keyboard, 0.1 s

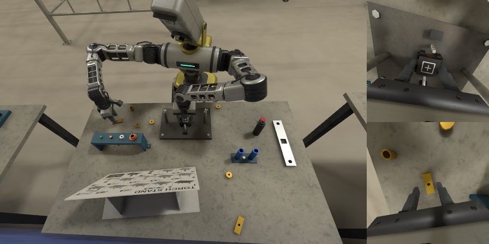R -447 761 535, 0 100 0, 20 0 -98, 44. L -40 751 500, 0 100 0, 100 0 -4, 60. Base. Camera 800, -6 84 54, 100 7 0

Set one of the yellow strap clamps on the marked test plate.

L> r3
